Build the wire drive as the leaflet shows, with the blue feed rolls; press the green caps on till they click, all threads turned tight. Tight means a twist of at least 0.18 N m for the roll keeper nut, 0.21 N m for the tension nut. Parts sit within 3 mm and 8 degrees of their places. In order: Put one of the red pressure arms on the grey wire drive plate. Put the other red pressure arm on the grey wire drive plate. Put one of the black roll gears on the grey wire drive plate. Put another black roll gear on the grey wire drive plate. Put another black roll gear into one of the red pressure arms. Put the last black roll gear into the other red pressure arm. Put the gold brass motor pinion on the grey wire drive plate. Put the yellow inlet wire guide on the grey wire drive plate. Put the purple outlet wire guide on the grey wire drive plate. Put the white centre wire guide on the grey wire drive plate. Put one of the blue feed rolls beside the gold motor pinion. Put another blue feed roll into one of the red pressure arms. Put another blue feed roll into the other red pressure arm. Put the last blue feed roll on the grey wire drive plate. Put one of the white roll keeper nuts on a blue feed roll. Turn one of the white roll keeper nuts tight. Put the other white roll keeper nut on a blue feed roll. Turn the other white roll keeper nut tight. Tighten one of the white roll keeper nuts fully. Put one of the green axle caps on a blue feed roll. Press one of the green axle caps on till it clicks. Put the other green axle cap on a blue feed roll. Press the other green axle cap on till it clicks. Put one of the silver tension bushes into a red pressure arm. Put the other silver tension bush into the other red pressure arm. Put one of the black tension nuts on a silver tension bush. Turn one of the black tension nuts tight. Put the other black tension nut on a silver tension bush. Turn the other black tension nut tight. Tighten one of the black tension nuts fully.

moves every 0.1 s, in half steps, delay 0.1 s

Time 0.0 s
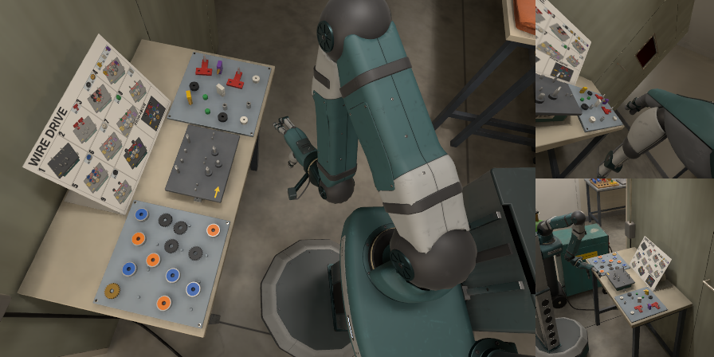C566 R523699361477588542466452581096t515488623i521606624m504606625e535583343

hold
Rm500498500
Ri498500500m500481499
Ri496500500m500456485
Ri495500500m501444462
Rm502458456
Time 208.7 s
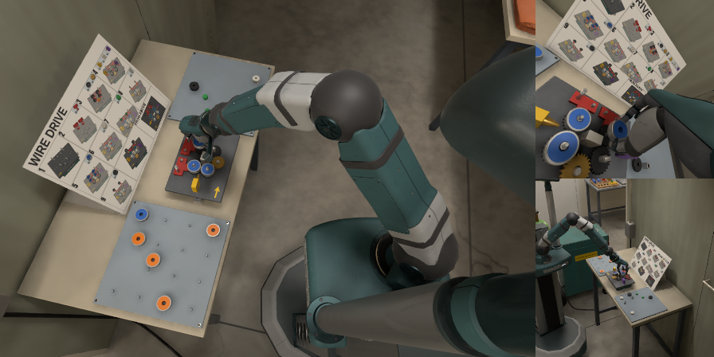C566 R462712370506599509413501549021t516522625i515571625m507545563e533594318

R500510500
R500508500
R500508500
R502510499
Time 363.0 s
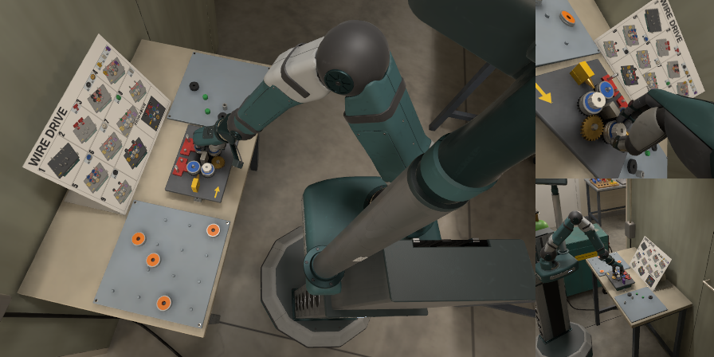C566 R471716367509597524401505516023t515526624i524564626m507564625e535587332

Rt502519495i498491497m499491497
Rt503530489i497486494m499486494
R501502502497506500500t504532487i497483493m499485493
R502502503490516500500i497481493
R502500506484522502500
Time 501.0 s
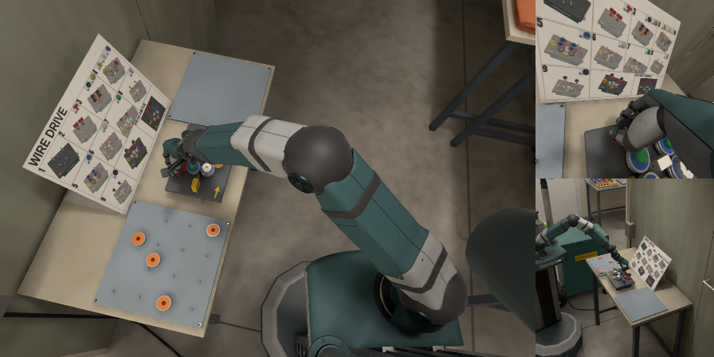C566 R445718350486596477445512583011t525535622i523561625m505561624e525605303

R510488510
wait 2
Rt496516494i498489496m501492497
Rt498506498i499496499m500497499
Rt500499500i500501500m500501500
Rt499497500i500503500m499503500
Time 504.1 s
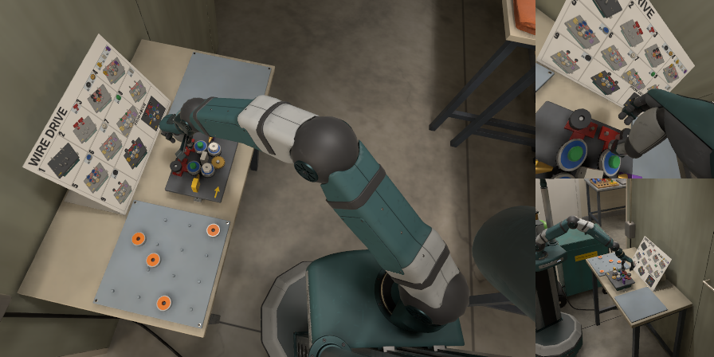C566 R450710367511599502416508554040t515519625i524575626m507574625e527607307

R507506535516472488500
R508506532514474489500
R506504521509484493500
hold
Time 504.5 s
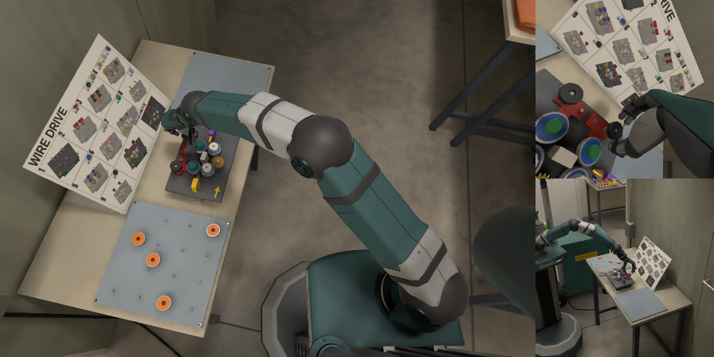C566 R452712376519596519407512534040t515519625i524575626m507574625e527610310

hold
hold
R499496498
R496496498
R499512498
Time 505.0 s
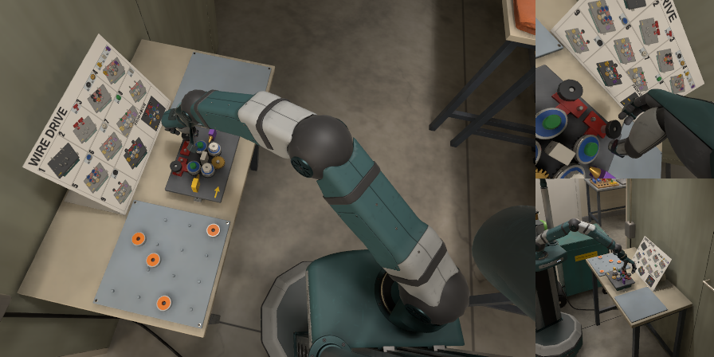C566 R452711376519596519406512533040t515519625i524575626m507574625e527611311

R500528500
R500530500
R500522500
hold
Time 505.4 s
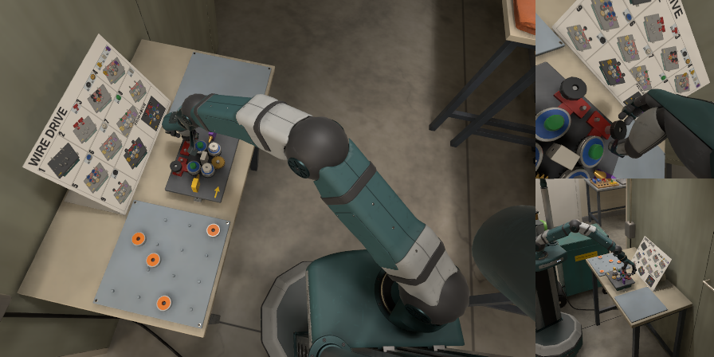C566 R451716376519596519407512533040t515519625i524575626m507574625e526613311

hold
hold
Rt500505500i500494500m500495500
hold
Rt500505500i500494500m500495500
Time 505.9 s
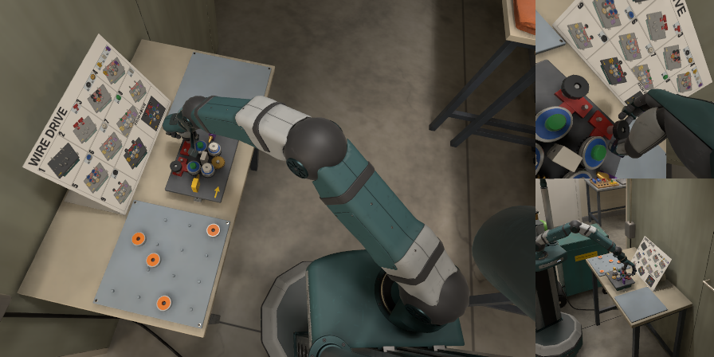C566 R451717376519596519406512533040t515520625i524575626m507574625e526614312

Rt500505500i500494500m500495500
Rt500505500i500494500m500495500
Rt500501500i500499500m500499500
Rt501513497i499494498m499494498
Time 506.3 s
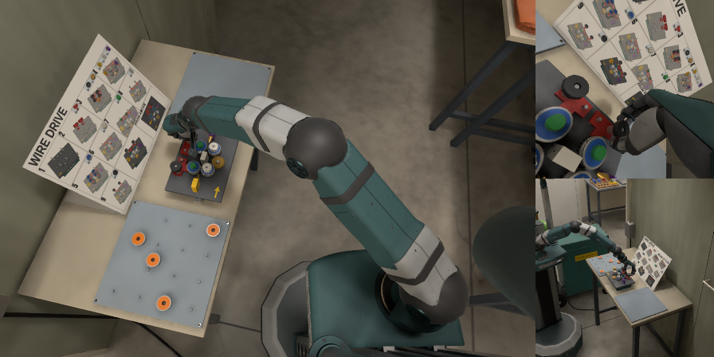C566 R451717376519596519406512533027t515525625i524567626m507568626e526614312

R502502499t502525492i498488496m499489495
Rt504534486i497483494m499484493
Rt503532487
R498498501498504501500t503532487i497483494m500483493
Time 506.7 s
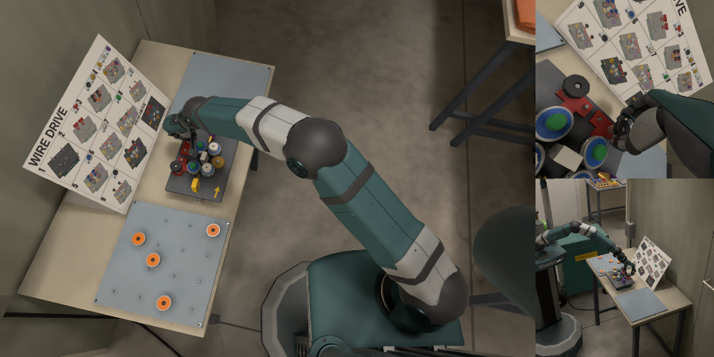C566 R452717376519596519407512533023t516528624i524565625m506567625e525614312

R498498501494510502500
R498498501491516505500
R500498503491518505500
R500498503491518505500
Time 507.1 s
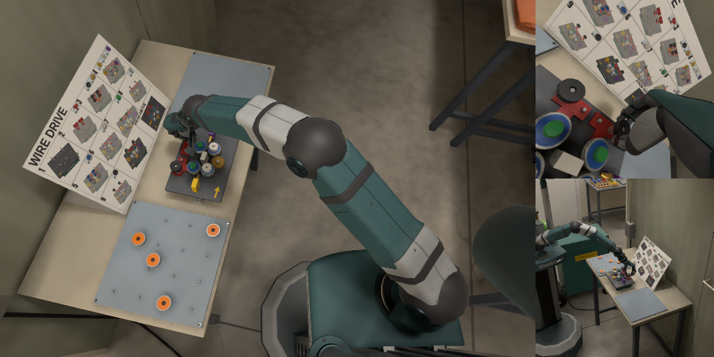C566 R452717376519597513409512541023t514528624i524565625m506567625e526614312

R500498503491518505500
R500498503489520506500
R501496504491520507500
R501496504492520506500
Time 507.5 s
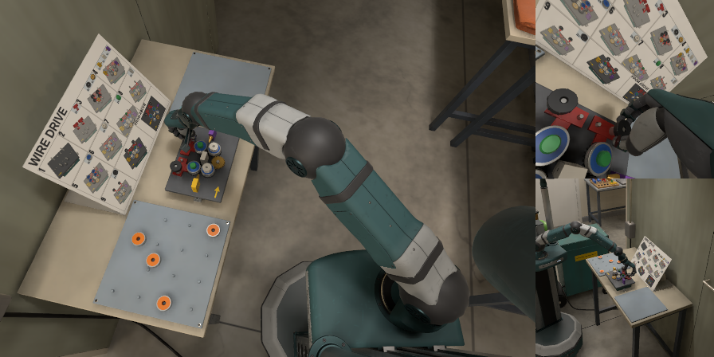C566 R451717376517598504415513551023t512528624i524564625m507567625e526615313

R501496504492520506500t508532487
R501496504493520508500
R502494506493520508500t511532487
R502492506492520509500
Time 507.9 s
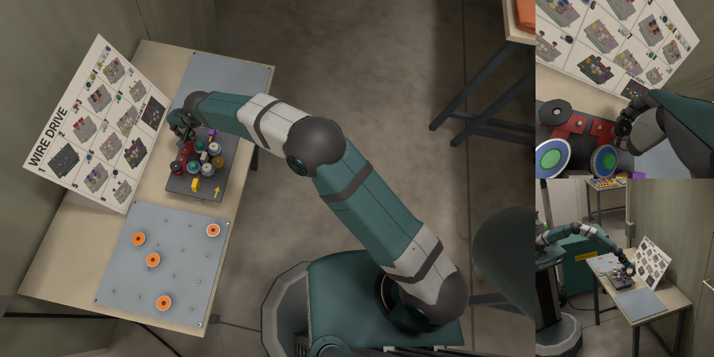C566 R452718376512599494423513563020t510529623i524564625m507566625e526616313

R501492507493522511500
R502492506495522509500
R502492506495520509500
R503492508495520509500t512530488
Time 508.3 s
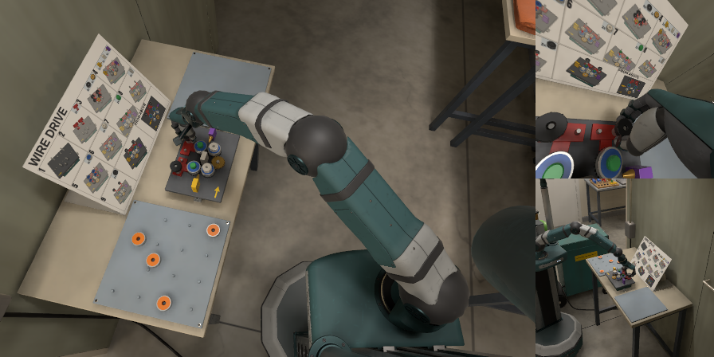C566 R452718376506599487432513572020t510530623i524564625m507565625e526615314

R503492508496520511500
R503492508496520511500t513530488i497484495
R503490508496520511500
R503490508496520511500
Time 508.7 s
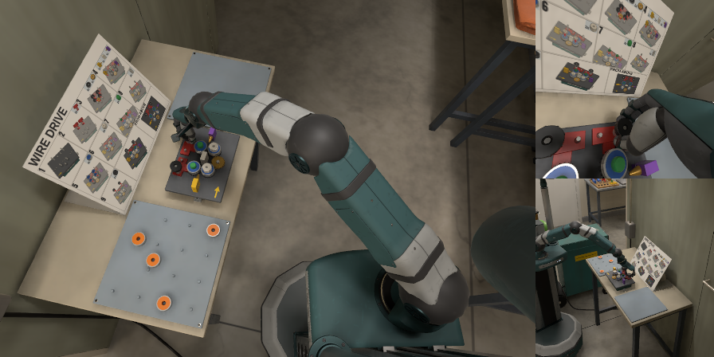C566 R452718376497598482443513581019t511530623i524564625m507564624e527615314

R505492506496520511500t513531487i497483494m499487494
R506492508497520512500
R506492508497518512500
R506490508497514510500
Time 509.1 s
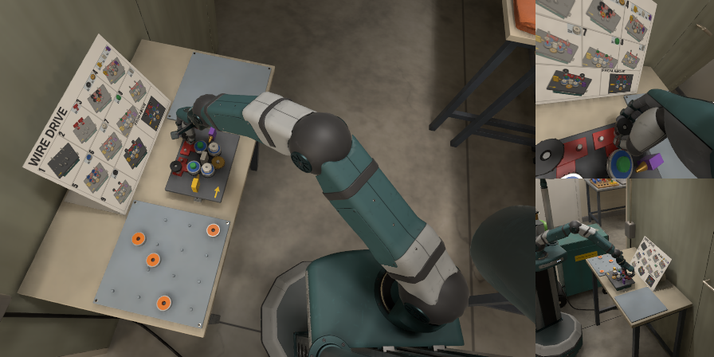C566 R452718376487597479454513588019t511530623i525564625m507563624e528613314

R505490509499508506500
Rt515531487i496482493
Rt508529488
hold
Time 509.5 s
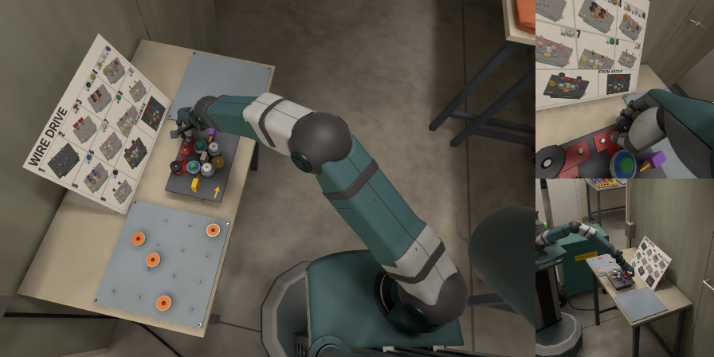C566 R451718376483596478458513590017t519531623i524563625m506563624e528613314

hold
Rt502515495i499492497m499494498
Rt501500500i501500500m500499500
Rt500498500i500502500m500502500
Rt501497500i499504500m501504500
Rt499491500i500509500m500510500
Rt497491500i499509500m500511500
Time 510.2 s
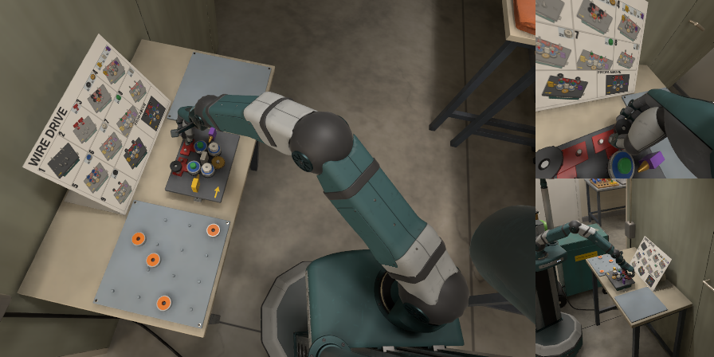C566 R451718376483596479458512590025t520527624i525567625m506566625e528613314

Rt495492500m500510500
Rt497497500i499502500m500503500
Rt498500500m500499500
hold
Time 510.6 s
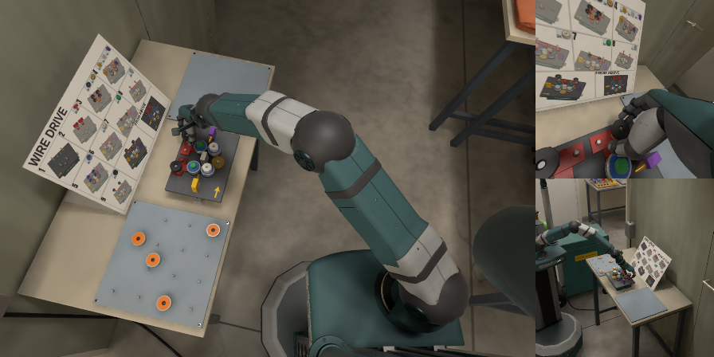C566 R452717377483596479458512590042t516518624i524575625m507576625e529612314

hold
Rt500501500
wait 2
R499500498506486495500
R498500497511474488500
R498498497513470487500
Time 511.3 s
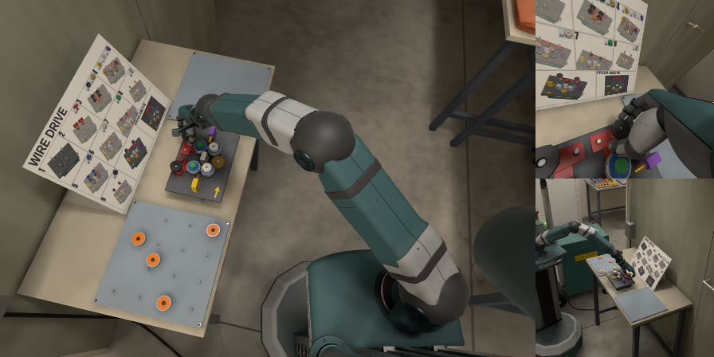C566 R452717377485597480454511588040t515519624i524575625m506575625e528613314

R498498497513470487500
R496498498513468487500
R496500498514468486500
R498500497514468489500
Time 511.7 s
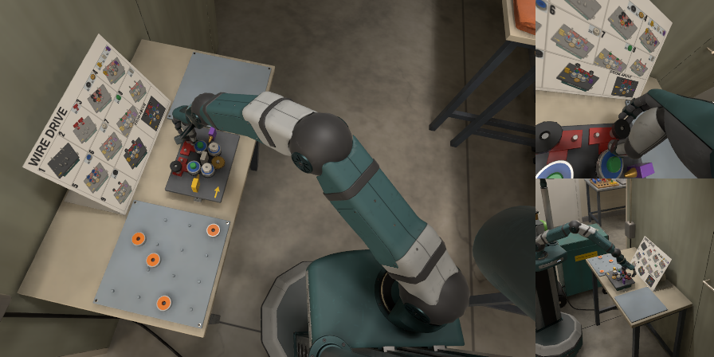C566 R452717377499599488436508576040t515519624i524574625m506575625e527613313

R499500496514470489500
R499500496513470487500
R498500497513470487500
R498500497513468487500
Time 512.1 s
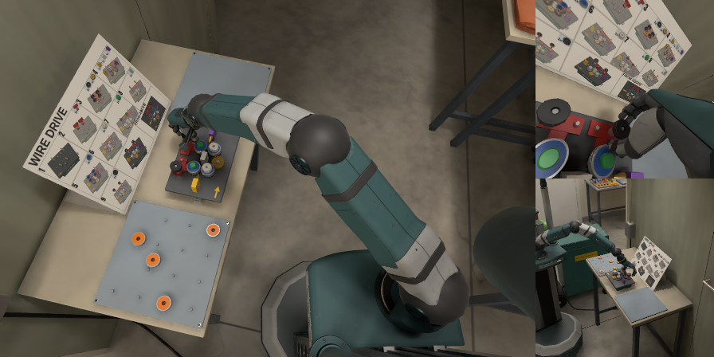C566 R452717376510600500420508560040t515519624i524574625m506575625e527614313

R499500496513468487500
R499500496514470489500
R499500496513472490500
R499500496508482494500
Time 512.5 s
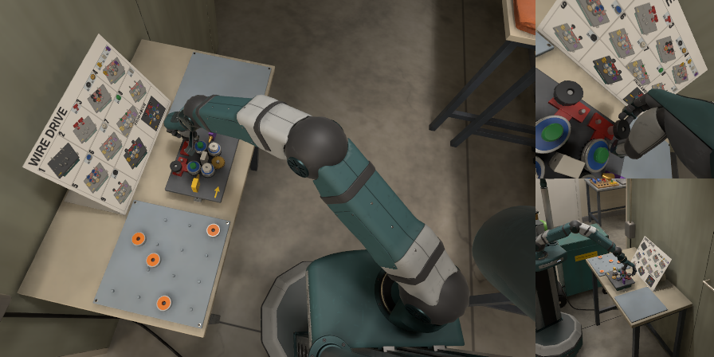C566 R452717376518597514409510540040t515519624i524574625m506575625e526614312

R499500498503494498500
hold
hold
Rt500504500i500495500m500496500
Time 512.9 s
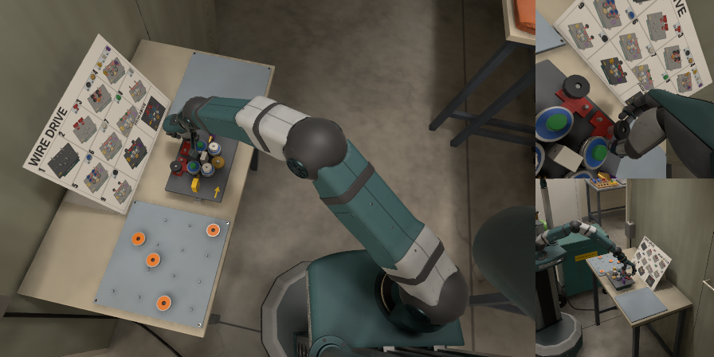C566 R451717376519596520406512533040t515519624i524574625m506575625e526614311

hold
Rt500504500i500495500m500496500
Rt500504500i500495500m500496500
Ri500495500m500496500
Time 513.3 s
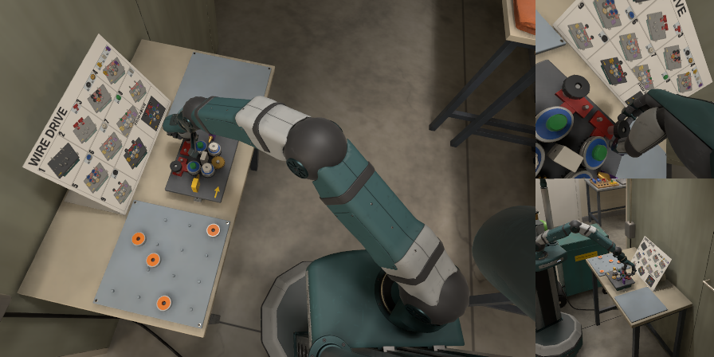C566 R451717376519596519406512533033t516523624i524570625m506571625e526614311

Rt500504500i500495500m500496500
Rt500504500i500500499m500501500
Rt500511497i499494498m500496498
Rt502523493i498488496m499490496
Rt503531488i498482495m499484494
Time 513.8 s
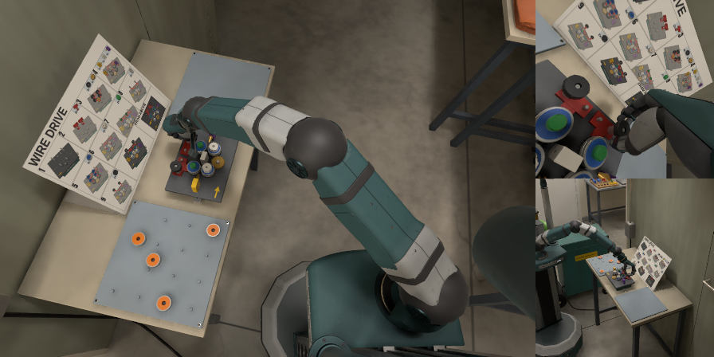C566 R452717376519596519406512533027t515526624i524567625m506569625e526614312

R500498500500502500500
R501496502494510502500t503530488i498483495m500485495
R500496503488522504500
R501496504485526507500
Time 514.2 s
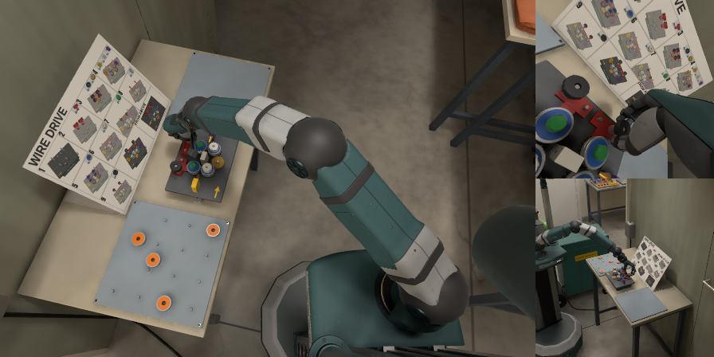C566 R452717376519597517407512536022t515528624i525564625m506567624e526614312

R501496504486528508500t505531488
R501496504486528508500
R504496505486530508500
R504496505487530510500t509531488m499484494
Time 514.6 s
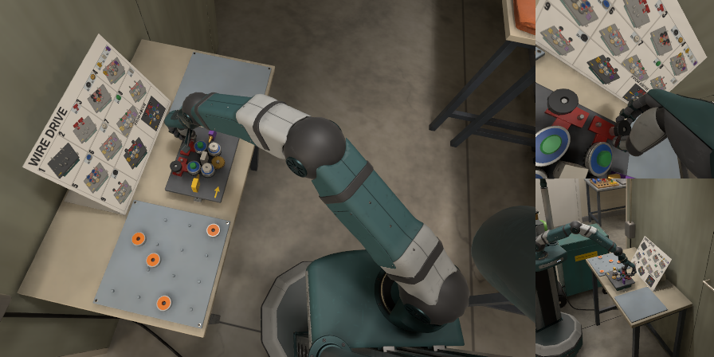C566 R451717376516599502416512553022t511528624i525563625m507568625e526615313

R505496506489530512500
R503494508490530513500t513530488m499483493
R503494508490530513500
R506494508490532513500
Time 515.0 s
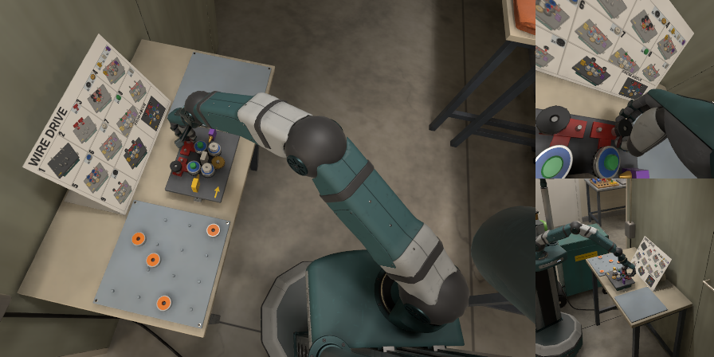C566 R451718376508599490429513569020t508529623i526563625m507567625e526615313

R507492509491530515500
R509490511491530515500
R509490511492530516500
R512492511492528516500t503530487i496484494m499484493
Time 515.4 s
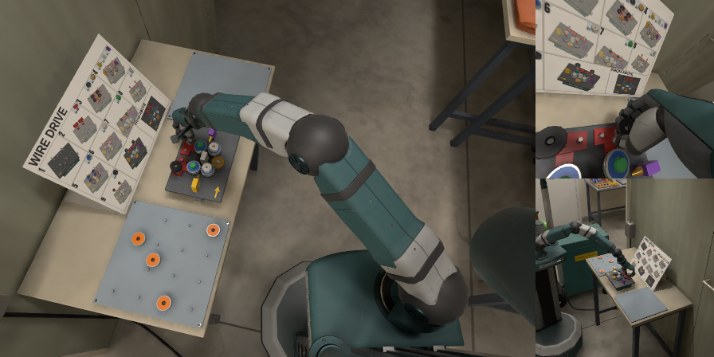C566 R451718375496598481444513582016t516531623i525561625m507565625e527614313

R516490513494526515500
R516490513497516510500t500528488
hold
hold
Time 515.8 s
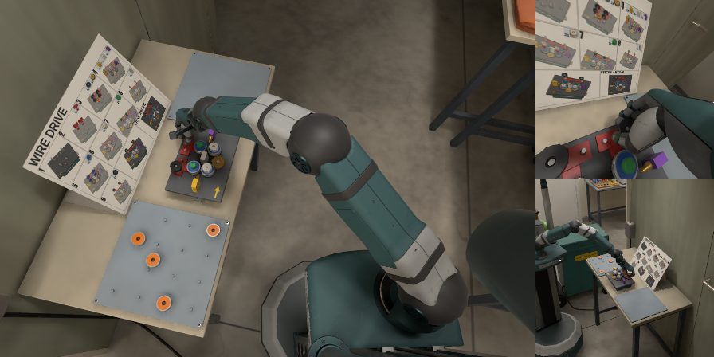C566 R450718375483596479457512589014t516533623i525559625m507564625e528613313

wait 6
R513490513t502522492i497489496m499488496
Rt500508498i499496499m499496499
Rt500499500i500501500m500501500
R514492512t500498500i500503500m500503500
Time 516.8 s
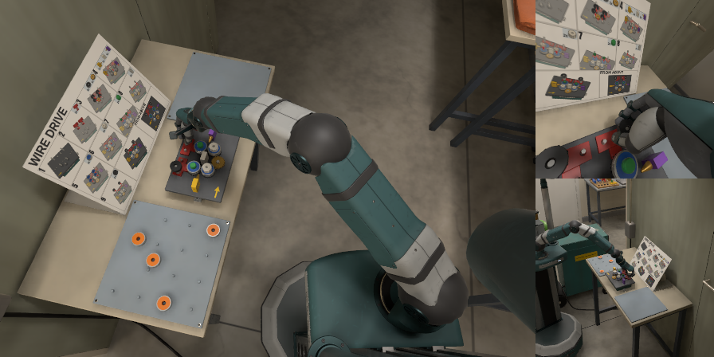C566 R450718375483596479457512590015t516532623i526559625m507565625e528613313

Rt500496499i500505499m500505499
Rt498491499i500511499m500511499
R504498502t497491500i497512499m499512499
Rt497491500i497511499m499505500
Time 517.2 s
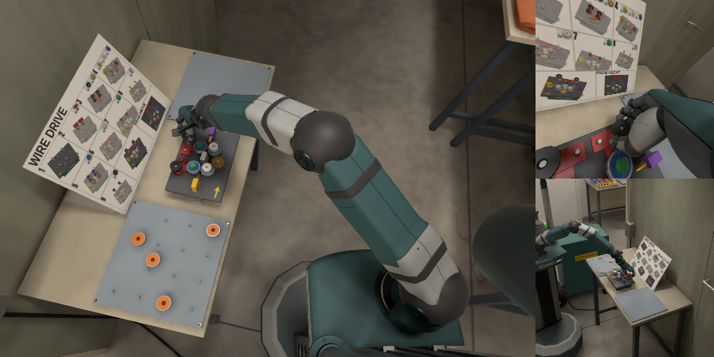C566 R452717377482596479458512590030t517524624i527568625m507571625e529612314

Rt499497501i498503501m500499501
Rt500501501i499498501
hold
Ri500498500m500499500
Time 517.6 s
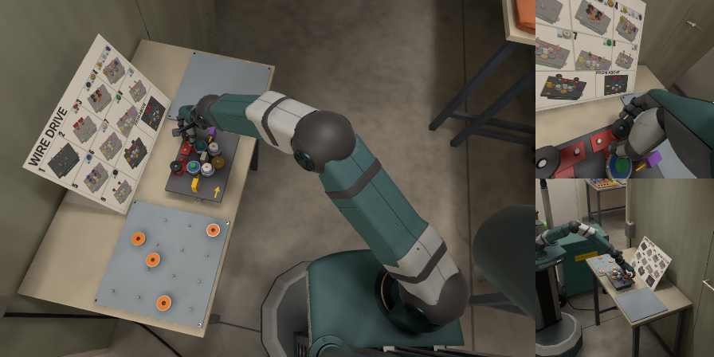C566 R452717377482596479458512590044t515517624i524577625m507576625e529612314

hold
R501496502t500494500i500506500m500505500
R503478500t500490500i500510500m500510500
R503460498502496499500
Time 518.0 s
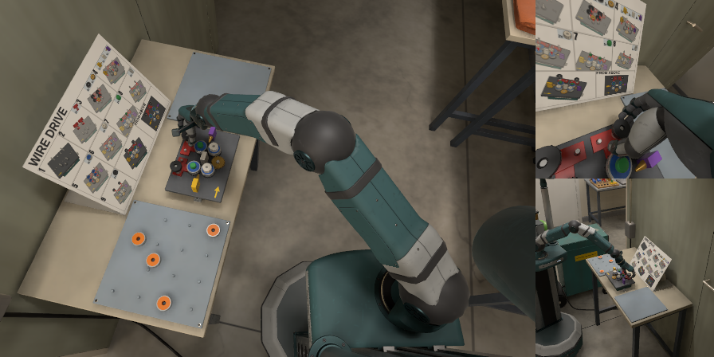C566 R452717377483596479458512590042t515518625i524575626m507576625e529612314

R510446490509486495500
R519438479514476492500
R526436472515472490500
R531438468517470489500
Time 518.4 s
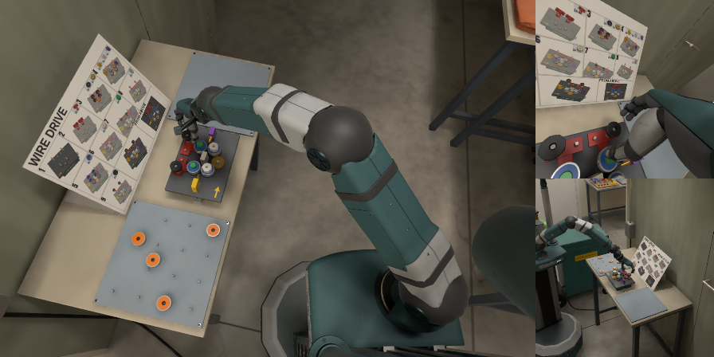C566 R455704374489598485447507585060t515510625i524584625m507585625e532604310

R532442467517470489500
R531448465515474490500
R526456469514478492500
R521468475511482494500
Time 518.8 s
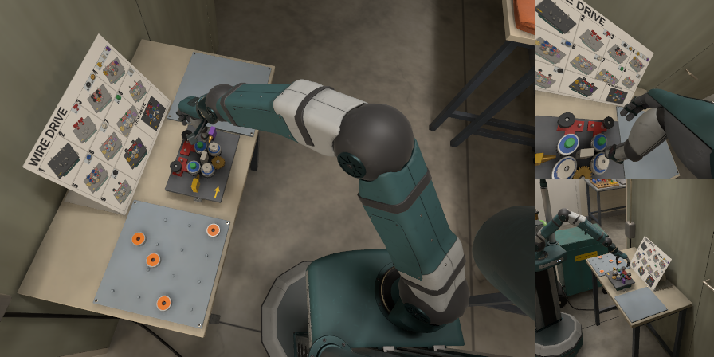C566 R463692367497600496431501572060t515509625i524584625m507585625e540591302

R513484487505490496500
R505494496
R500500500499500498500
hold
